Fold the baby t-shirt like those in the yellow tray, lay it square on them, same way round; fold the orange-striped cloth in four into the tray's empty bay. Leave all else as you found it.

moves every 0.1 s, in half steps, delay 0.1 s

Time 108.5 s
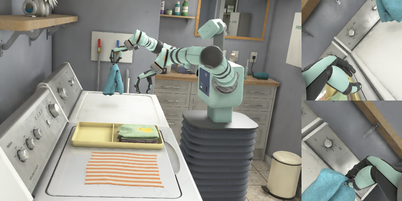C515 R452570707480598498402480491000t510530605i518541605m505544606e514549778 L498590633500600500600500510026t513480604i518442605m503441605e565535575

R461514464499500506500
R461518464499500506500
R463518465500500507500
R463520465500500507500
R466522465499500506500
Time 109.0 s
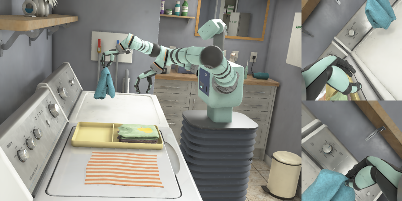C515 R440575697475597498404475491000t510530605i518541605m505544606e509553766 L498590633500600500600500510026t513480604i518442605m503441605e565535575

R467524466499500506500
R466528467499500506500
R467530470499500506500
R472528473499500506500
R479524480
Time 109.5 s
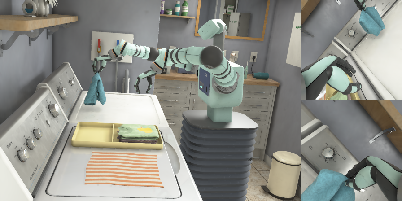C515 R430582688471596497405471492000t510530605i518541605m505544606e507559753 L498590633500600500600500510026t513480604i518442605m503441605e565535575

R487516487500498504500
R497508493
hold
R502500501
hold
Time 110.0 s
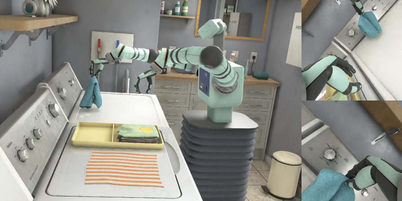C515 R427585685469595497405469491000t510530605i518541605m505544606e507561749 L498590633500600500600500509026t513480604i518442605m503441605e565535575

hold
R509502501
R515508502
R518512504
R524514503
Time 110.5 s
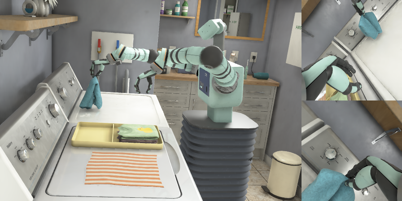C515 R429586685469595497405469491000t510530605i518541605m505544606e506562750 L498590633500600500600500509026t513480604i518442605m503441605e565535575

R531516503
R533518504
R532516506
R533516504
R533514504
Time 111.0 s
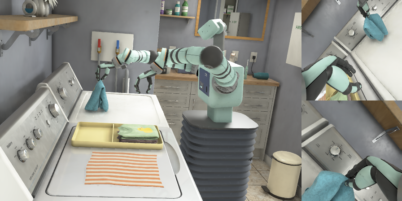C515 R437591686469595497406468491000t510530605i518541605m505544606e507564756 L498590633500600500600500509026t513480604i518442605m503441605e565535575

R534512502
R536512503
R536510506
R536510506
R536510503
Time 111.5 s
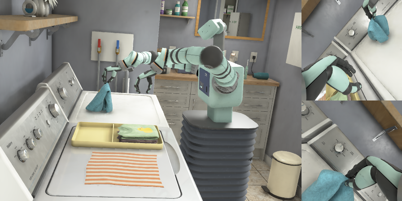C515 R446594687469595497406469491000t510530605i518541605m505544606e507565761 L498590633500600500600500509026t513480604i518442605m503441605e565535575

R536510503e502494508
R536510503
R536510503
R533512504
R533514504
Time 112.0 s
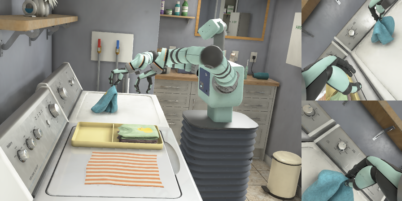C515 R456597688469595497406469491000t510530605i518541605m505544606e508565764 L498590633500600500600500510026t513480604i518442605m503441605e565535575

R533516504
R533516504
R533518504
R531518503
R531520503
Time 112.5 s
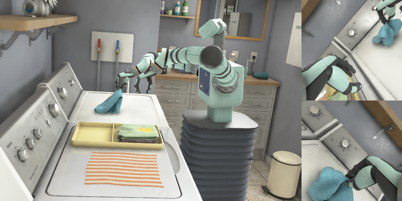C515 R464602688469595497405469491000t510530605i518541605m505544606e508567767 L498590633500600500600500509026t513480604i518442605m503441605e565535575

R531522503
R531520503
R531520503
R530522505
R530522505
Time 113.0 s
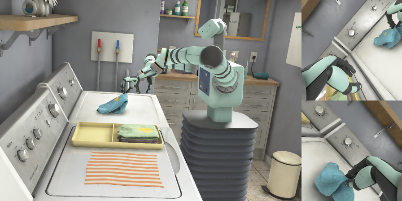C515 R472608689469595497405469491000t510530605i518541605m505544606e508570768 L498590633500600500600500509026t513480604i518442605m503441605e565535575

R528522504
R528522504e499504497
R528522504
R527524502
R527524502
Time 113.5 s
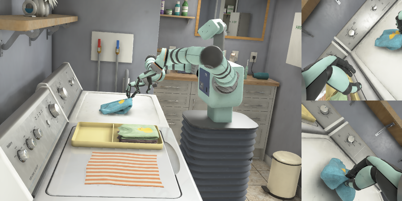C515 R480614690469595497405469491000t510530605i518541605m505544606e508572768 L498590633500600500600500509026t513480604i518442605m503441605e565535575

R528524504
R528524504501502498500
R527524502
R527526502500500500500
R528526504
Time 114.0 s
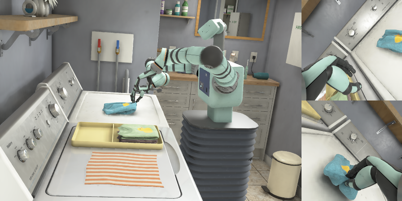C515 R487621691469595497405469491000t510530605i518541605m505544606e508577767 L498590633500600500600500510026t513480604i518442605m503441605e565535575

R527524502
R525522501
R524520503
R520516503
R513512501
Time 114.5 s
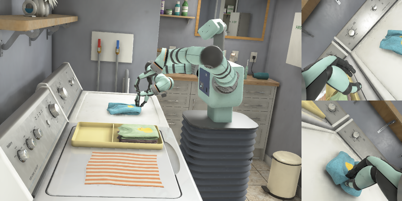C515 R493627691469595497405469491000t510530605i518541605m505544606e509582766 L498590633500600500600500509026t513480604i518442605m503441605e565535575

hold
R504502500
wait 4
Rt505516494i499493497m499496497
Rt504502498i499507500m498507498
Rt503491500i500518502m499514499
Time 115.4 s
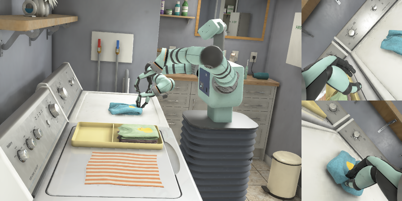C515 R495628691469595497405469491000t510530605i518541605m505544606e509583765 L498590633500600500600500509026t513480604i518442605m503441605e565535575

Rt503487501i500518500m500515500
Ri499514499m500510500
Rt500494500i499505499m500504500
Rt500498500
hold
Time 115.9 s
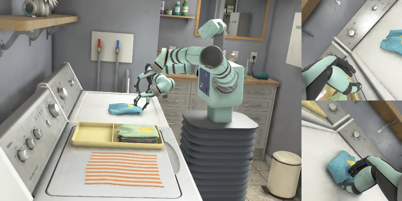C515 R495628691469595497405469491028t513519605i517560605m504560605e509583765 L498590633500600500600500509026t513480604i518442605m503441605e565535575

hold
R502492501501498498500t500501500 L500504512500504500500
R501482503500498496500 L499508525500508500500
R502472504500496493500 L495514539500512500500
R502462504501496491500e497462512 L493518550500516500500
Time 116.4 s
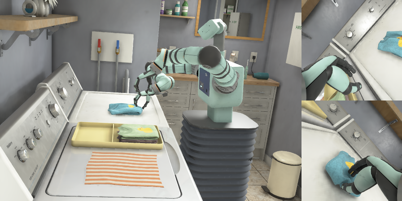C515 R495625691472596497405472490028t513519605i517560605m504560605e509582766 L497591636500600500600500505026t513480604i518442605m503441605e564536576

R503458507501496491500e499458513 L493518552500518500500
R504456509502494489500 L493516552502518501500
R503458511503488488500 L494514551502516501500
R499460516503482488500 L495512546500514500500
R494460529503480488500 L494510543499514502500
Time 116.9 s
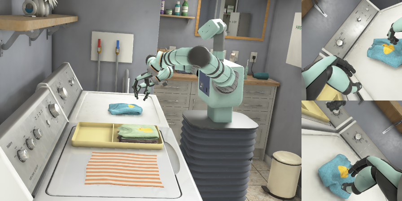C515 R495614694482598497403482482028t513519605i517560605m504560605e509572771 L495596650501600500599499489026t513480604i518442605m503441605e554537583

R490460539503480488500 L497510543502514501500e475502525
R486462545505480489500 L496510540502512501500
R482464552505480489500 L497508536500512500500
R478466555503482488500 L497506531500512500500
R478470555504482490500 L498504527500512500500
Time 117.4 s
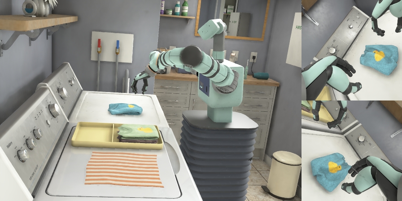C515 R491603706494600498407494463028t513519605i517560605m504560605e516566788 L493598661501600500597499477026t513480604i518442605m503441605e547538589

R483478543504486493500 L500502519500508500500
R488486530503492495500 L503502511502506501500
R495494516502496497500
hold
R503500499500500500500
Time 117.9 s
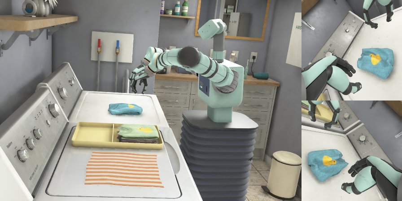C515 R488599715500600500411500454028t513519605i517560605m504560605e523563798 L493599665500600500596500471026t513480604i518442605m503441605e544539591

hold
Rt500498500i500502500m500502500 L501502503t500503500i500497500m500497500
R504506493499498502500 L504506509
R506516487 L506514518501502503500
R508526479498498503500 L509524527501504506500
R510534473497496505500 L509534534501504506500
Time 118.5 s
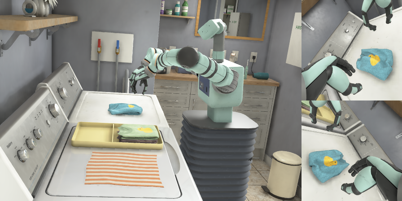C515 R488600713499600500412499453032t513518605i517562605m504561605e523564797 L493600667499600500596501471031t512483604i518439605m503439605e543540592

R510540473497496505500 L509540534501504506500
R510544476497496505500 L511546532501504506500
R511548479497496505500 L508548529503504507500
R509552482497496505500 L507550523503504507500
R507550485499498506500 L507550516501502506500
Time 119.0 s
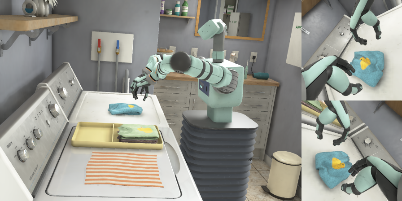C515 R490612706495600497413494450032t513517605i517562605m504562605e520573794 L494612676494600502594506467032t512483604i518439605m503438605e536547598

R506548487499500506500 L506548513502500504500
R505538492498500503500 L505538508502500504500
R504526498 L503528502
R503514499499500502500 L503516502
R503504499
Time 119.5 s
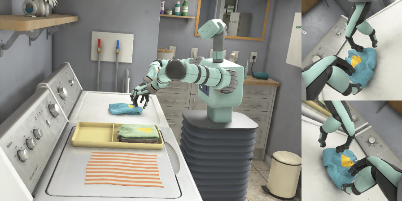C515 R491623703492600495414490450032t513517605i517562605m504562605e520582792 L495623679490599503594510466032t512483604i518439605m503438605e532557600

L503500499
hold
R503502499
R503506499 L503506499
R502512501 L501512498
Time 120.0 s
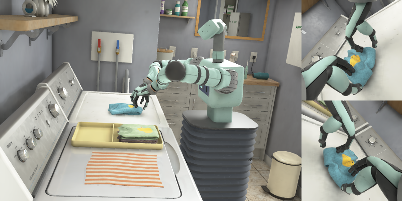C515 R491624703491599495414489450032t513517605i517562605m504562605e520583792 L495624679490599503594510466032t512483604i518439605m503438605e532557600

R500520500 L500518500
R503524499 L502524501e496512502
R503526499 L503528499e496514502
R502526501 L501526498
R502522501 L501522498
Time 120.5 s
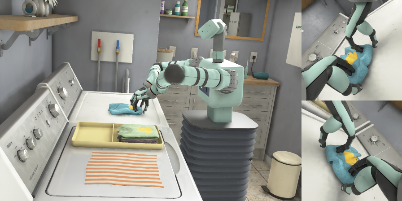C515 R491630703491599495414490450032t513517605i517562605m504562605e521587792 L495630679491600503594510466032t512483604i518439605m503438605e532561601

R503516499 L503516499
hold
Ri501499500 Li500499501
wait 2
R498504499t500505500i500497501m500497501 L498506499t500497500i500503500m500504500
Rt500506499i500496500m500496500 Lt500496500i500505500m500505500
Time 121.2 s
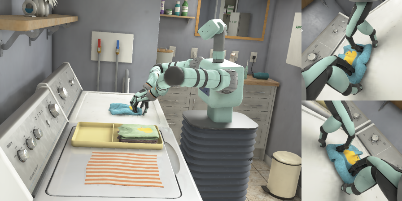C515 R491632703490599495414489450032t513517605i518562605m504562605e521589792 L495632679490599503594511466032t512483604i517439605m503438605e531563601

R498506499t500506500i500495500m500496500 L498504499i500505500m500505500
R497506501t500505500i500494500m500495500 L497504498t500497500i500505500m500505500
R497504501 L497506498t500497500i500505500m500505500
R497506501t500504500i500495500m500496500 L498506499i500505500m500504500
R497506501t500505500i500494500m500495500 L498506499t500497500i500505500m500504500
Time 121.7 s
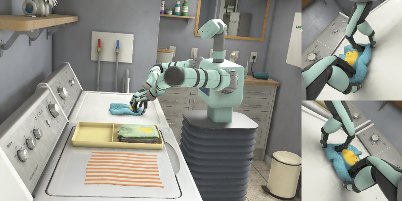C515 R490632703490599494414489450019t513525605i518556606m504556605e521589792 L494632679490599504594511466021t513479604i517446605m503445605e531563601

R497506501t500505500i500494500 L497506498t500496500i500506499m500504500
R497506501t500505500i500493500m500496501 L497506498i500506499m500504500
R497506501t500505499i500493499m500496500 L497506498t500496500i500506500m500504500
R497508501t500506499i500492499m500495500 L498506499t500495500m500504500
R497508501i500495500m500495500 L498506499i500506500m500504500
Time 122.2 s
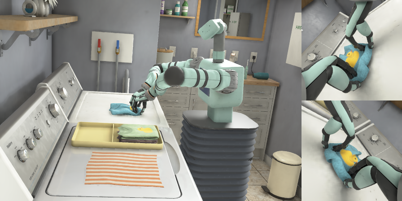C515 R489632703490599494414489450007t513530605i518549606m504550605e521589792 L493632679490599504594511466012t513476604i518452605m503450605e531563601

Ri499498499m500495500 L498508499t500494500i500507499m500504500
Rt499501500i499499499m500494500 Lt500494500i500507498m500505500
Rt500507498i499492498m500497499 Lt500494500i500507498m500505500
Rt501516494i499488495m500495497 Lt500492499i500502499m500501500
Rt502524491i499484493m500493496 Lt501491497i499505498m500502499
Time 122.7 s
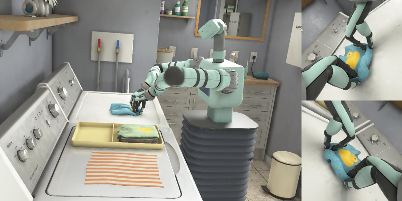C515 R488632703490599494414489450004t513529606i517544606m504546606e521589791 L492632679490599504594511466004t512473606i518458605m503454606e531563601

Rt502524490i498483492m500492496 Lt502483494i498510496m500505498
Lt503477490i498515493m500508496
Lt503477491i498516493
hold
hold
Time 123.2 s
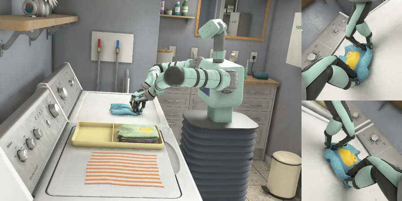C515 R488632703490599494414489450001t513531605i520544606m503546605e521589792 L492632679490599503594510466001t512470605i517458605m503455605e531563601

Ri496484493
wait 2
Rt502524490
R502506501i496484493 L501504498
R502500501 L501498498500498500500
R502490501501498498500 L499490497500496500500
R499478502500496500500 L498478496500494500500
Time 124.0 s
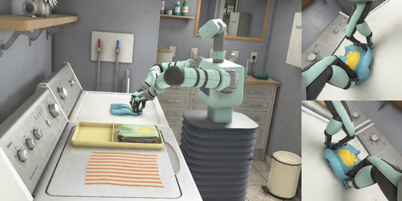C515 R488631703491599495414489450001t513531605i519543606m503545605e521588792 L492631679490599503594510467001t512470605i518459605m502456604e531563601

R499468502500496500500 L499468497500492500500
R500462504 L499462497500492500500m501506498
R499460506 L496460495500494500500
R494460501 L493460493t503476490
R492462502500502500500 L490462494
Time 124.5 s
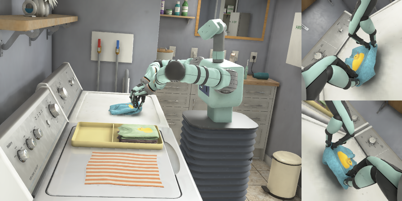C515 R487623704491599495415490448001t513531605i519543606m503545605e520582793 L491623678490599503596510473000t512470605i518459605m503457605e532557601

R490464501500504500500 L489462495500498500500m501506497e507470500
R488462500500506500500 L486462496e507466504
R487462499 L485464498e505474503
R484464499500504500500 L483464497
R482464498500504500500 L482464496
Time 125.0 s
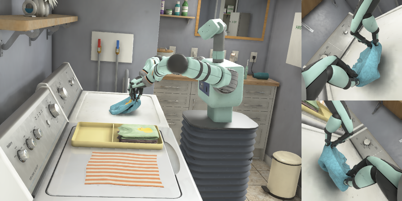C515 R484612704491599495414490451001t513531605i519543606m503545605e519575792 L487612677490599503596510474000t512470605i518459605m503457605e534549601

R482464498500504500500 L480464497499498502500
R484464499500504500500 L483466497
R484464499501504503500 L483464497
R482466498501504503500 L480466497
R480468497500504500500 L479466496
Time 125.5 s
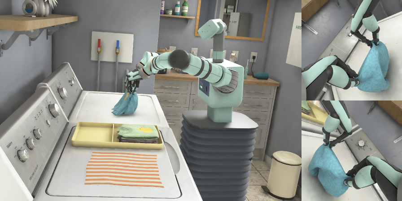C515 R478602704491599495412490454001t513531605i519543606m503545605e517569790 L482602676490599502596510475000t512470605i518459605m503457605e536544601

R478468498 L477468495500498500500
R477468500500502500500 L476468497
R477468500 L476468497
R477468500500502500500 L476468497
R478466498499504502500 L479468496
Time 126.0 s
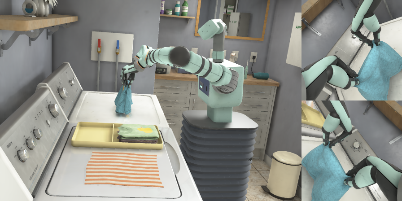C515 R472593703491600495411490456001t513531605i519543606m503545605e516565787 L474593675490599502596510476000t512470605i518459605m503457605e536541603

R480466497 L479468496
R482466498502502501500 L480466497500498500500
R484466499502502501500 L485464498
R487464499 L488464497
R488462500 L488464497
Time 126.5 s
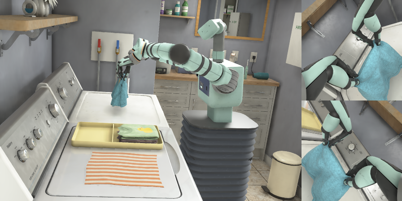C515 R465583703491599496410490459001t513531605i519543606m503545605e514560783 L468583675491600503597510476000t512470605i518459605m503457605e536538605

R490460501 L489462498
R491462499 L491462499
R494464499 L494464499
R496468500 L497468498
R497476501 L498474499
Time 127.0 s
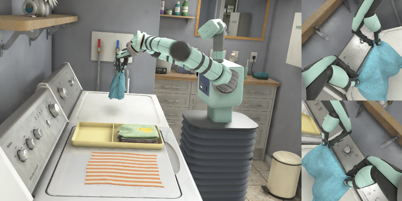C515 R462573702491599496410490459001t513531605i519543606m503545605e514555780 L465573674491600503597510476000t512470605i518459605m503457605e536535608

R500482500 L498482499
hold
hold
L503500499
R502500501
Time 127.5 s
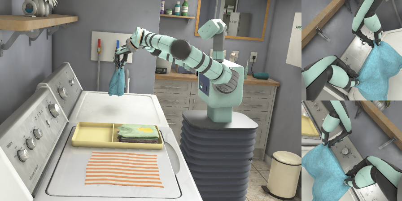C515 R461569702490599496410490459001t513531605i519543606m503545605e514553779 L464569674490600502597510476000t512470605i518459605m503457605e537534609

hold
B500504500
B500512499
B501521498
B501529498
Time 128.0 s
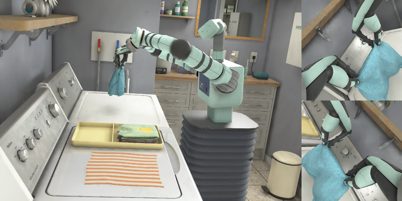C515 R461569701490599495409489459001t513531605i519543606m503545605e514553776 L464569673490600502597510476000t512470605i518459605m503457605e537534607

B501537498
B502544498
B502550497
B502555497
B502560496
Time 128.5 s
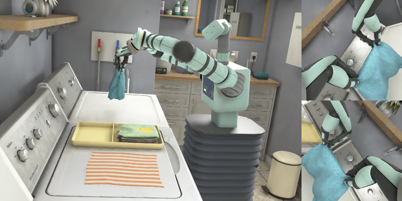C515 R464569680490599496409489460001t513531605i519543606m503545605e517553756 L466569652490600502596510475000t512470605i518459605m503457605e538534586

B503564496
B503567496
B502568496
B502568496
B503567496
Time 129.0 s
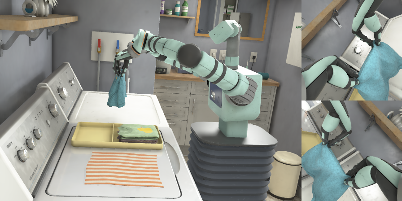C515 R467569646490599496409490461001t513531605i519543606m503545605e522553721 L469569618490600503596510474000t512470605i518459605m503457605e540534551

B503566496
B502563496
B502559497
B502553497
B502548497
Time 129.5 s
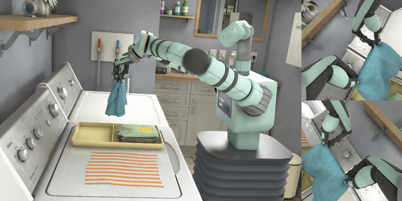C515 R470569612490599496408490462001t513531605i519543606m503545605e526553687 L472569584491600503596510473000t512470605i518459605m503457605e542534516

B501541498
B501534498
B501526498
B501518499
B500510500
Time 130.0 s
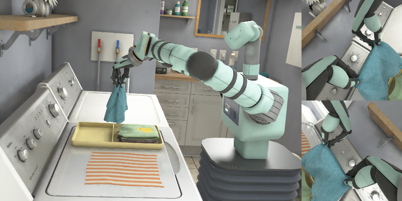C515 R472569592490599497408490463001t513531605i519543606m503545605e528553666 L473569564490599503595510472000t512470605i518459605m503457605e543534495

hold
hold
hold
hold
hold
